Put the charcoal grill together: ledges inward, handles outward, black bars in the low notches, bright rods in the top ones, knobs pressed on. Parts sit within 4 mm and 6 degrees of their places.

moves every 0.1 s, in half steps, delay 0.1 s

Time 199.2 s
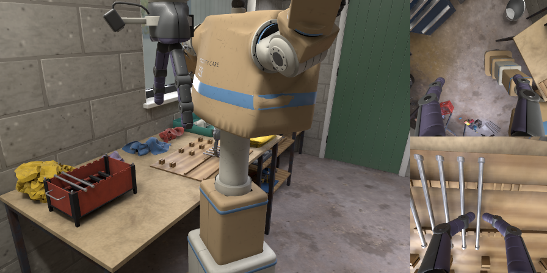C520 R520661622500600500450500413013t500485646i500515646e490550602 L489529364500600500460500592126t500575646i500426647e543459360

hold
hold
R502500498t500505500i500496500
R502502498
Rt500505500i500496500
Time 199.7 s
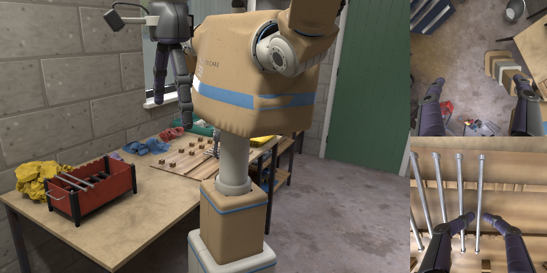C520 R520662622500600501450501413009t500488646i500513646e491550601 L489529364500600500460500592126t500575646i500426647e543459360

R500500498t500505500i500496500
Rt500501499i500498499
R500498498t500504498i500493497
Ri500492496
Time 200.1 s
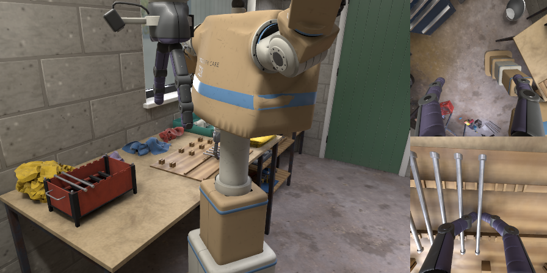C520 R520662622500600501450501413005t500490646i500511647e491550601 L489529364500600500460500592126t500575646i500426647e543459360

R500490498t500506498i500492497
R498468498500498502500i500493498
R489448494500492500500
R458444484500476500500
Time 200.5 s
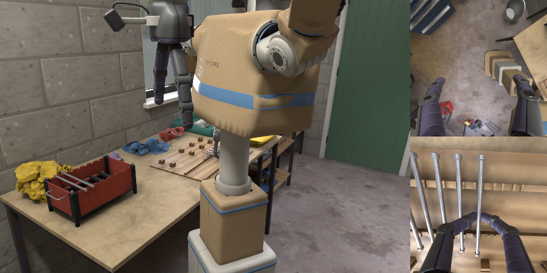C520 R519658621500600501451500413003t500491646i500510646e487546604 L489529364500600500460500592126t500575646i500426647e543459360

R421452471500460500500i500493497
R402460462500448500500
R399466458498446500500
R399466454498444500500
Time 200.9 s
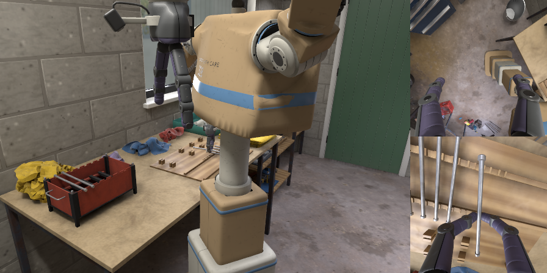C520 R503650615500600501479501402003t500491646i500510646e472532607 L489529364500600500460500592126t500575646i500426647e543459360

R398466449498442500500
R404468448500444498500
R401468446500442500500
R401466446500442500500
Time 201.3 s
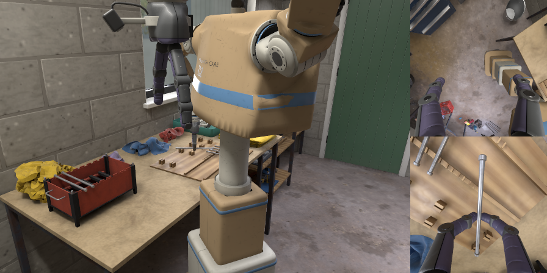C520 R482643605500600501519501402003t500491646i500510646e466518608 L489529364500600500460500592126t500575646i500426647e543459360

R403466442498442500500
R409468441500444500500
R410468439500444500500
R410468435500444498500
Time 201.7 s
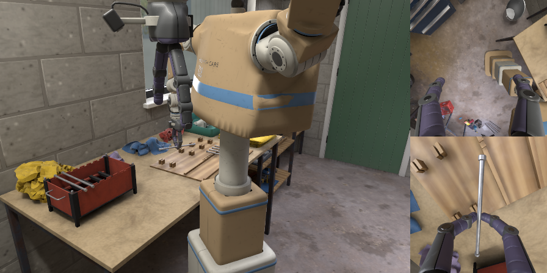C520 R461637593499600500557501418003t500491646i500510646e465512608 L489529364500600500460500592126t500575646i500426647e543459360

R414468436502446498500
R417468432502446500500
R415466428500444500500
R419468426500444500500
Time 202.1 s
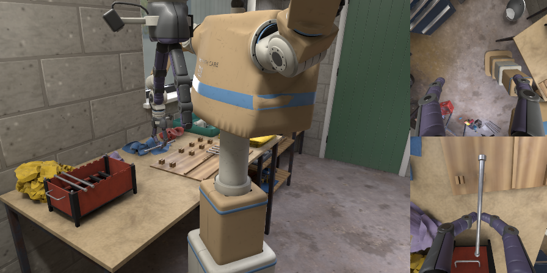C520 R442631579499600501585501447003t500491646i500510646e460516605 L489529364500600500460500592126t500575646i500426647e543459360

R422470424500444500500
R424480421502444500500
R423488417502444500500e436552441
R424494411500444500500e429544430
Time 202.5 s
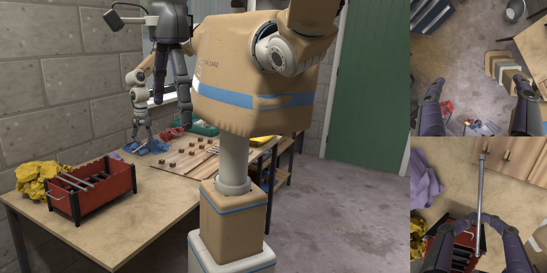C520 R425626563499600500599501484003t500491646i500510646e450526597 L489529364500600500460500592126t500575646i500426647e543459360

R426496411500444500500e430536422
R430496411502444500500
R432496408502444500500
R436496406500446500500
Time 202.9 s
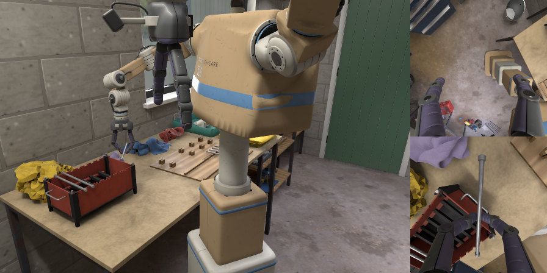C520 R409626545500600500597500525002t500491646i500510646e436532580 L489529364500600500460500592126t500575646i500426647e543459360

R437496404500444502500
R441496405500444502500
R441498401500444502500
R445498401500446502500
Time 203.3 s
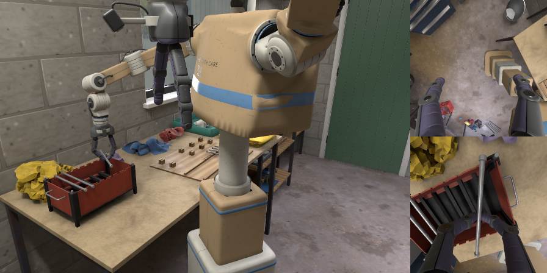C520 R396626525500600500580500560002t500491646i500510646e427534558 L489529364500600500460500592126t500575646i500426647e543459360

R448502406502448502500
R463518434502462502500
R481530465500478502500
R493524489
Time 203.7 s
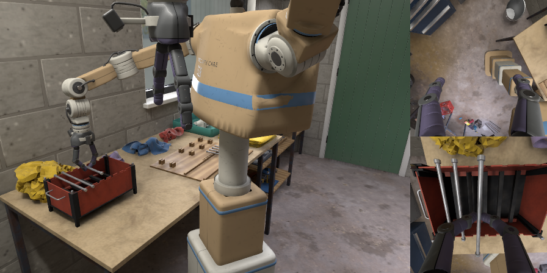C520 R386629508500600501557499582002t500491646i500510646e425535534 L489530363500600500460500592126t500575646i500426647e544459360

hold
hold
hold
hold
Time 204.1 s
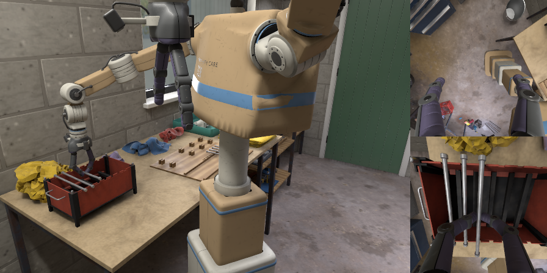C520 R385631507500600500555500584002t500491646i500510646e426535532 L489529363500600500460500592126t500575646i500426647e544459360

hold
R508496503
R507494505
R507494505
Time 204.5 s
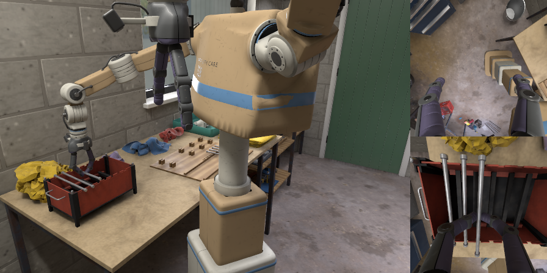C520 R386631507500600500555500583002t500491646i500510646e426535534 L489530363500600500460500592126t500575646i500426647e544459360

hold
hold
hold
hold
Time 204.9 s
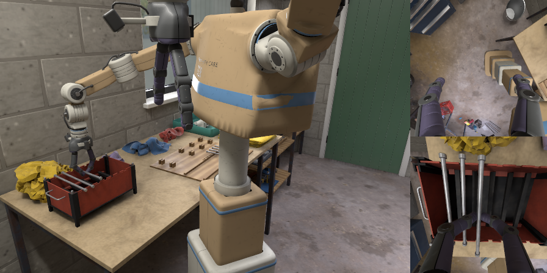C520 R386631507500600500555500583002t500491646i500510646e425535534 L489529363500600500460500592126t500575646i500426647e543459360

hold
hold
R501500506
R497504508
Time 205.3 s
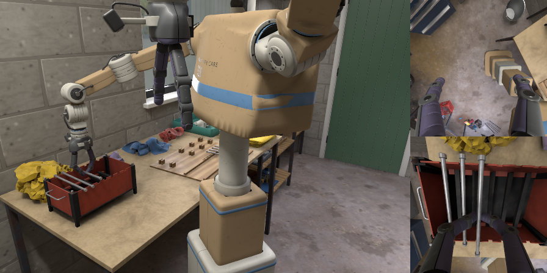C520 R386631508500600500555500583002t500491646i500510646e426535534 L489530363500600500460500592126t500575646i500426647e543459360

R497508506
R502510502
R504514503
R506512503
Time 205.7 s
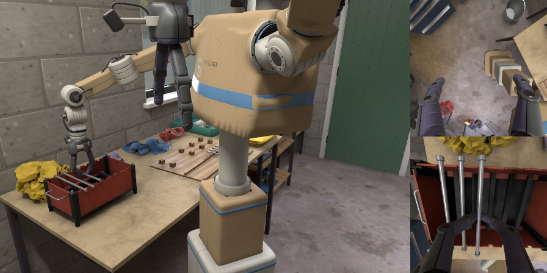C520 R385634508500600500555500583002t500491646i500510646e427537529 L489530363500600500460500592126t500575646i500426647e543459360

R506504503
hold
R504496503
Ri500494498
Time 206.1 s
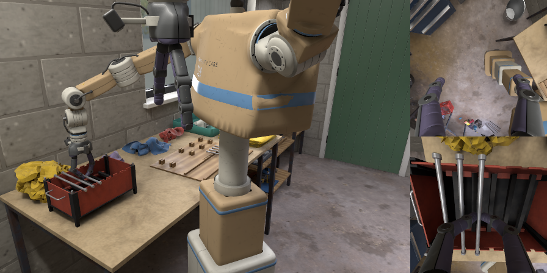C520 R385636508500600500555500583002t500491646i500510646e427538527 L489529363500600500460500592126t500575646i500426647e544459360

hold
Rt500504498i500496499
R508498503t500501499i500498499
Rt500499500i500501500
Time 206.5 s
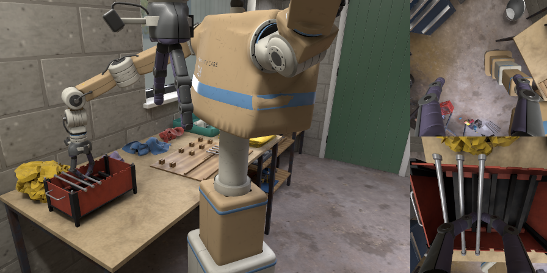C520 R385636508500600500555500583003t500491646i500511646e428538527 L489530363500600500460500592126t500575646i500426647e543459360

R506496503t500496500i500503499
R506492503i500503500
R506486503
R508480503t500497500i500501500
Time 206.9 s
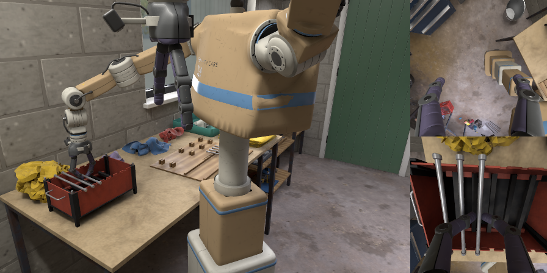C520 R385635508500600500555500583010t500487646i500514646e427538528 L489530363500600500460500592126t500575646i500426647e543459360

R509462507500502500500
R514446518500508500500
R531454551498524500500
R549472584498542500500
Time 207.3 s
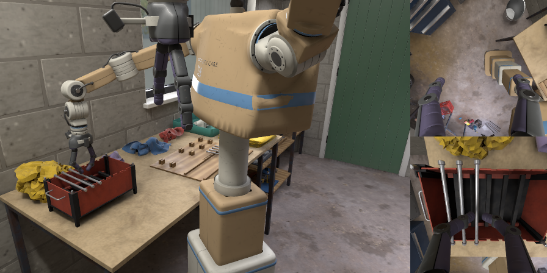C520 R387627512499600500561501579012t500485646i500514646e425534543 L489530363500600500460500592126t500575646i500426647e544459360

R560486605500552498500i500501501
R562494606500554498500
R567498602498556498500
R567500596498554500500
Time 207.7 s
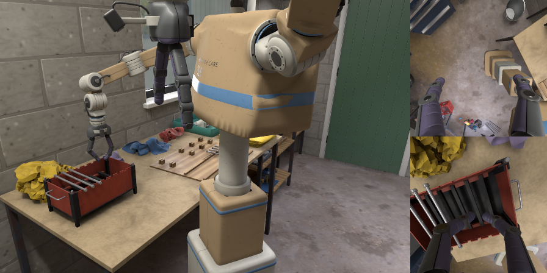C520 R399625534499600500587501550013t500485646i500515647e432534570 L489529364500600500460500592126t500575646i500426647e543459360

R569498597500554500500
R571498597500554498500
R576502595500556498500
R576506591498556498500
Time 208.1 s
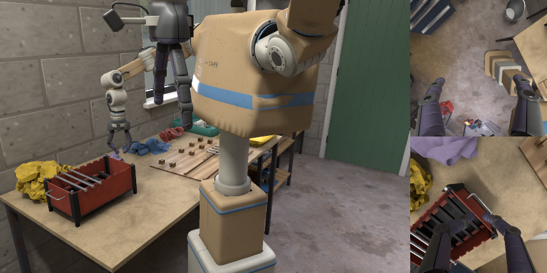C520 R414626554499600501599501513013t500485646i500515647e444530590 L489529364500600500460500592126t500575646i500426647e543459360

R578512590498556500500
R581514588500556500500
R583516584500554500500
R584516580498554500500
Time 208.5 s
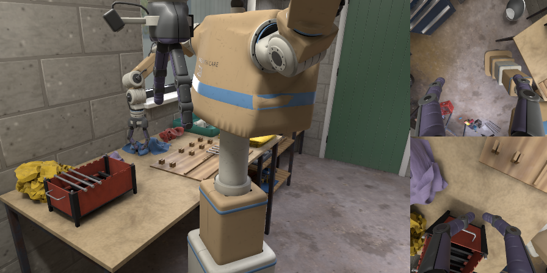C520 R430629572499600501597501474013t500485646i500515647e456522602 L489529364500600500460500592126t500575646i500426647e543459360

R588516581498556500500
R588516577500554500500
R592516576500554500500
R595516574500554500500
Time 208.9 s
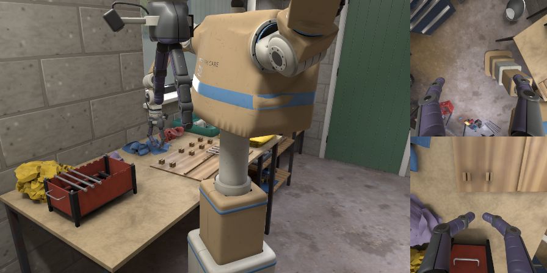C520 R448633588500600501579501438013t500485646i500515647e463512607 L489529364500600500460500592126t500575646i500426647e543459360

R593516570500554500500
R594516566500554502500
R596516564500554502500
R601516560498556502500
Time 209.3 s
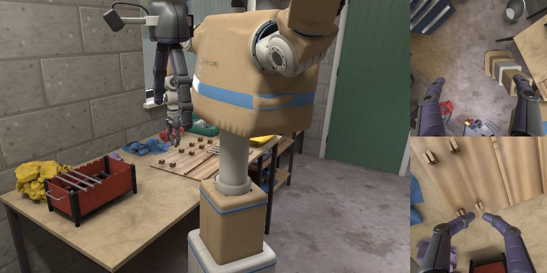C520 R467637603500600501549501413013t500485646i500515647e465511608 L489529364500600500460500592126t500575646i500426647e543459360

R603516559498556502500
R605516557500554502500
R604516553500554500500
R606516551500556500500
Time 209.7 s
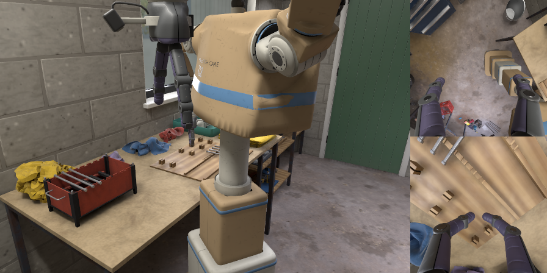C520 R488641615500600500512500401013t500485646i500515647e468520608 L489529364500600500460500592126t500575646i500426647e543459360

R608518549500556502500e535576495
R607516545502554502500
R609516542502556502500
R606516539502552500500
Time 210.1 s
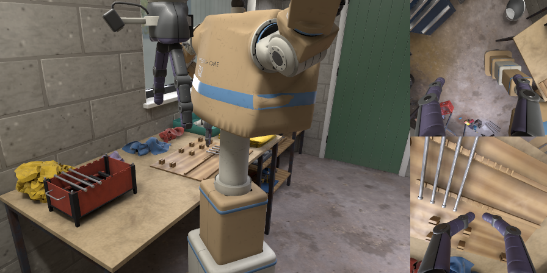C520 R510645625500600500472500404013t500485646i500515647e478535607 L489529364500600500460500592126t500575646i500426647e543459360

R589524531500544500500
R562526521500530500500
R533518511502516500500
hold
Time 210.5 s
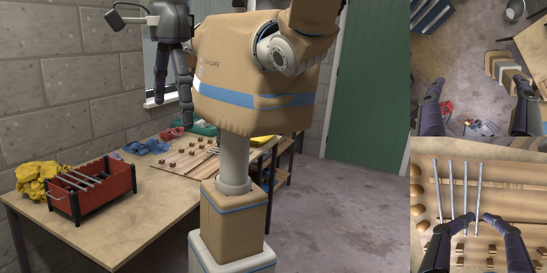C520 R525650629500600499451499413013t500485646i500515647e493544605 L489529364500600500460500592126t500575646i500426647e543459360

hold
hold
hold
hold
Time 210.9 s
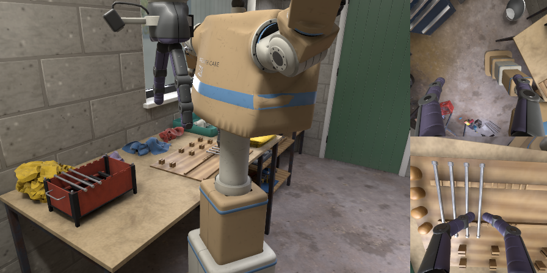C520 R524650629500600500451500413013t500485646i500515647e492544605 L489529364500600500460500592126t500575646i500426647e543459360

R500500498
R499500496
hold
R498498498
R500498500
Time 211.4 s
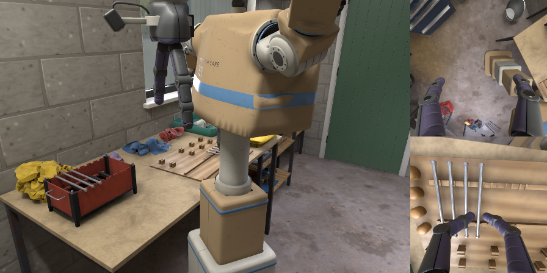C520 R524650629500600500451500413013t500485646i500515647e492544605 L489529364500600500460500592126t500575646i500426647e543459360

hold
R502504498
R502524498500502502500
R502544498
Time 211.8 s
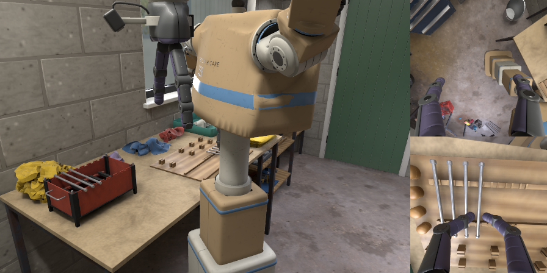C520 R524651629500600500451500413013t500485646i500515647e493545605 L489529364500600500460500592126t500575646i500426647e543459360

R504552499
R502544498
R502522498
hold
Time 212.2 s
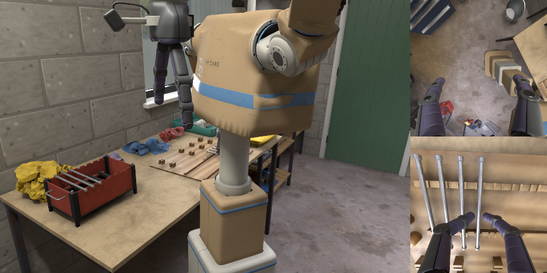C520 R524661629499600500450499413013t500485646i500515647e501551600 L489529364500600500460500592126t500575646i500426647e543459360

R502498500500500500500
R500498500
hold
R500498498t500505500i500494500
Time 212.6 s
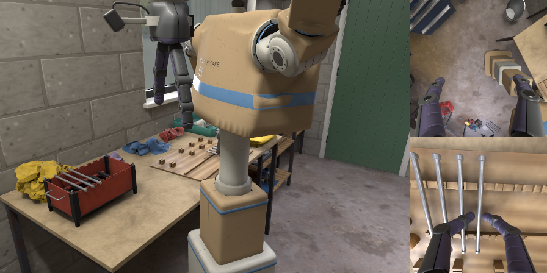C520 R524661629499600500450499413013t500485646i500515647e501551600 L489529364500600500460500592126t500575646i500426647e543459360

R500500498
R500502498t500505500i500494499
hold
R500500498t500503499i500494498
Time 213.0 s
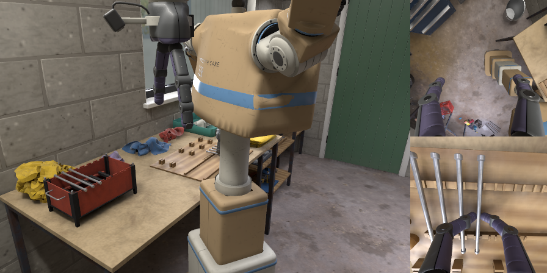C520 R524662629499600500450499413005t500489646i500511647e501552600 L489529364500600500460500592126t500575646i500426647e543459360

Rt500505497i500491496
hold
R502496500t500506498i500491497
R500488498
R496464497500498500500
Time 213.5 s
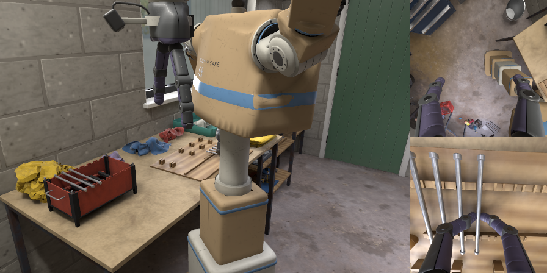C520 R524661629499600500450500413003t500489646i500509647e500551600 L489529364500600500460500592126t500575646i500426647e543459360

R481446491500490500500
R448444481500472500500
R415454470500456500500
R398462462500446500500
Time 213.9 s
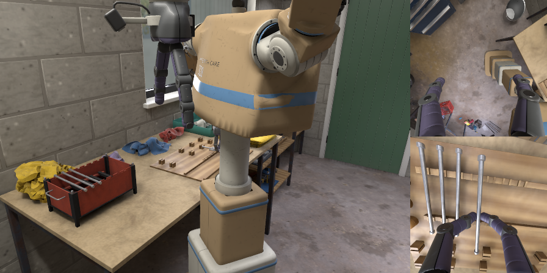C520 R514652625499600501466500406003t500490646i500510647e483541606 L489529364500600500460500592126t500575646i500426647e543459360

R399468458500444500500
R397468453498442500500
R400468452498444498500
R400468448498444500500
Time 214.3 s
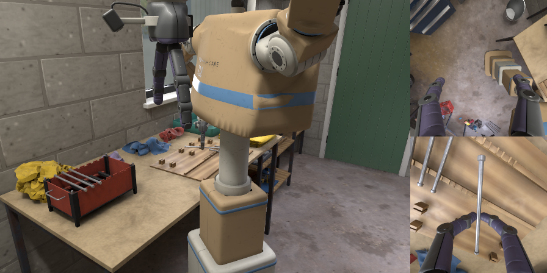C520 R492646616499600500506500400003t500490646i500510647e469526607 L489529364500600500460500592126t500575646i500426647e543459360

R403468446500444500500
R405468444500444500500
R403468442500444500500
R409470443500444500500
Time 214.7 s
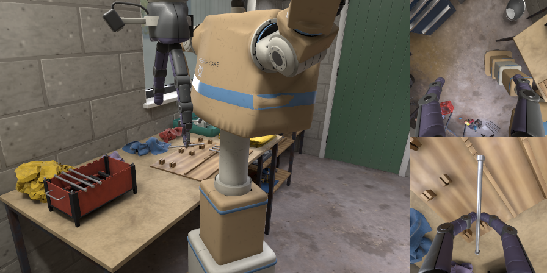C520 R471640605499600500544501410003t500490646i500510647e466513608 L489529364500600500460500592126t500575646i500426647e543459360

R410468439500444500500
R412468435500444500500
R412468433500444500500
R415470430500444500500
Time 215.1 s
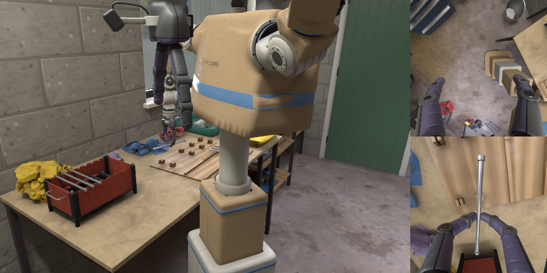C520 R452634592499600500576501435003t500490646i500510647e464510608 L489529364500600500460500592126t500575646i500426647e543459360

R417470428500444498500
R418468424500444498500
R418468422500444500500
R420472420502444500500
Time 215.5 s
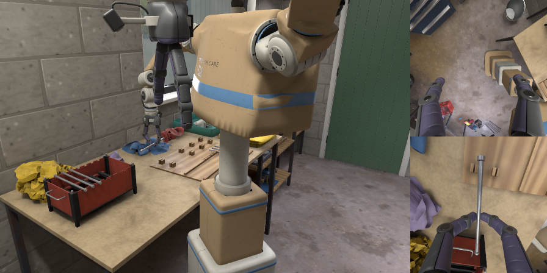C520 R434628576500600499596500471003t500490646i500510647e459517605 L489529364500600500460500592126t500575646i500426647e543459360

R424478421502446500500e443544458
R425486415502444500500e437546447
R427492413502444502500
R432496410500444500500
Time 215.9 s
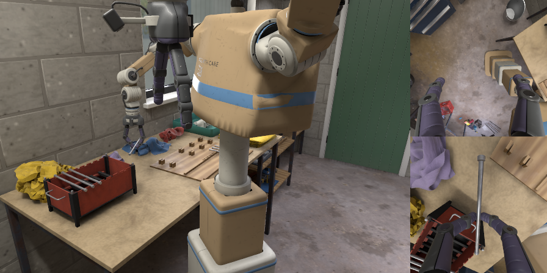C520 R418625559499600500599501511003t500490646i500510647e447526594 L489529364500600500460500592126t500575646i500426647e543459360

R430496407500444500500
R432496406500444500500
R437496404502446502500
R441494405502446502500
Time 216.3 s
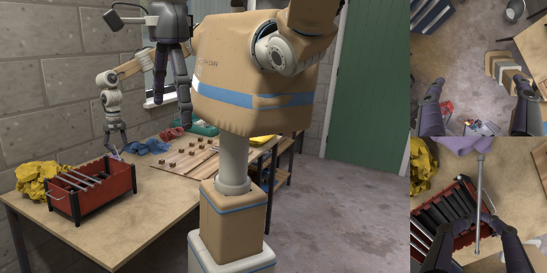C520 R403625540500600500587500549003t500490646i500510647e435533577 L489529364500600500460500592126t500575646i500426647e543459360

R443496403500444502500
R445498403500446502500
R452502410500450502500
R466518437500464502500
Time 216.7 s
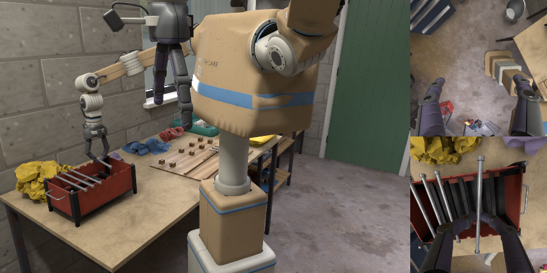C520 R391625520500600500562500578003t500490646i500510647e426534554 L489529364500600500460500592126t500575646i500426647e543459360

R482528469500482502500
R495520493500494502500
R502506502
R504498503500500502500
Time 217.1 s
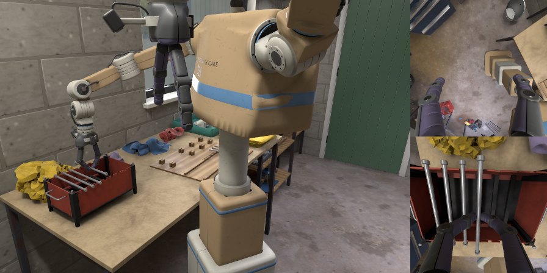C520 R389630516500600500555501583003t500490646i500510647e426535547 L489529363500600500460500592126t500575646i500426647e544459360

hold
hold
hold
hold
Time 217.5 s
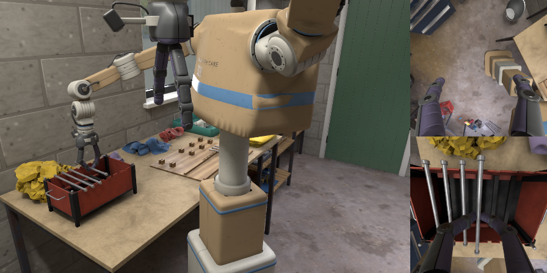C520 R389630516499600500556501583003t500490646i500510647e426536547 L489530363500600500460500592126t500575646i500426647e543459360

R506496503
hold
hold
R504496501
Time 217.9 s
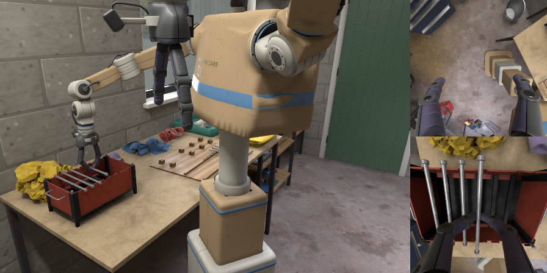C520 R389630516499600500556501583003t500490646i500510647e426536547 L489529363500600500460500592126t500575646i500426647e543459360

hold
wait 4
R504502499
R506510497500500498500
R506514499
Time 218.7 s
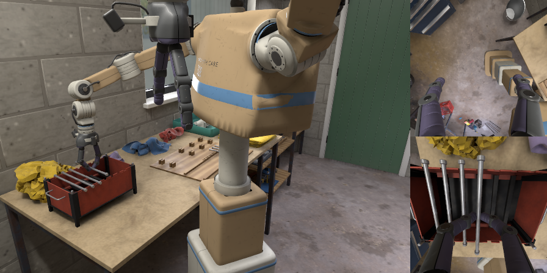C520 R389631515499600500556501583003t500490646i500510647e426536546 L489529363500600500460500592126t500575646i500426647e543459360

R504512501
R504512503
R504512501
hold
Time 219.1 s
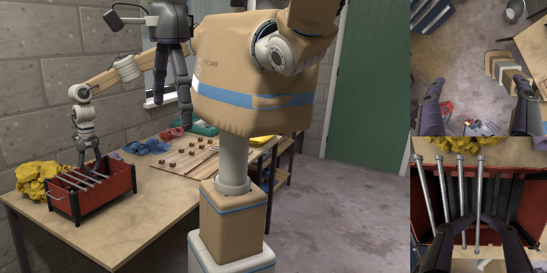C520 R390634515500600500556500583003t500490646i500510647e426538544 L489530363500600500460500592126t500575646i500426647e543459360

hold
R502496502
hold
hold
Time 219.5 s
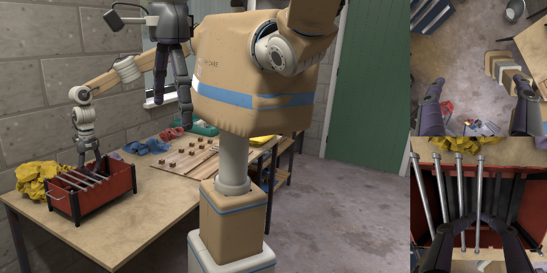C520 R389635515500600500556500583003t500490646i500510647e426538544 L489529363500600500460500592126t500575646i500426647e543459360

R504498501t500505498i500494498
Rt500502499i500498499
Rt500499500i500501500
R504494503t500497500i500503500
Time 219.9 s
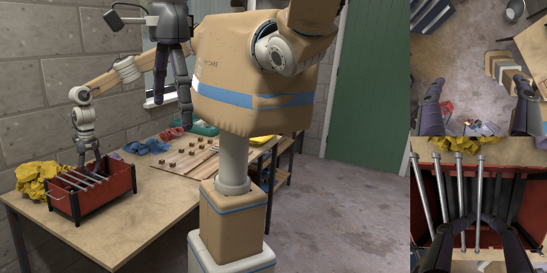C520 R390635515500600500556500583005t500489646i500511647e426538544 L489529363500600500460500592126t500575646i500426647e543459360

R504488503t500495500i500504500
R502480502
R504468503t500498500
R504458501
